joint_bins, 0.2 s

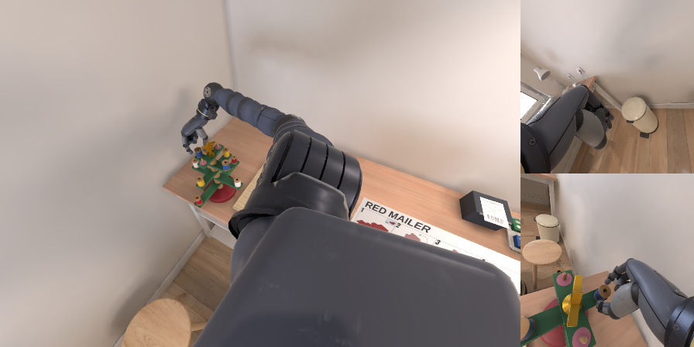R joints 16 58 -2 67 92 -76 -51, 485 -516 225, -11 17 -98, 84 54 0, 23, tips 15 21 124, 16 73 126, 6 44 70, -10 40 61, -22 39 56. L joints 9 79 -75 121 -28 -64 125, 338 410 118, 23 12 -97, -88 -41 -26, 0, tips 21 -44 80, 18 -48 125, 6 -43 74, -10 -40 66, -22 -39 60. Torso joints 881. Base. Head -71 52. Camera 75 -71 785, 20 -58 -79, -95 -32 0

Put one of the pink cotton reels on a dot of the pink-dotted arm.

128 130 129 130 129 127 130 59 128 129 128 127 128 127 128 128 129 128 128 129 129 128 129 128 128 128 128 128 128 128 0 128 128 128 128 128 128 128 128 128 128 128 128 128 128 128 128 128 128 128 128 128
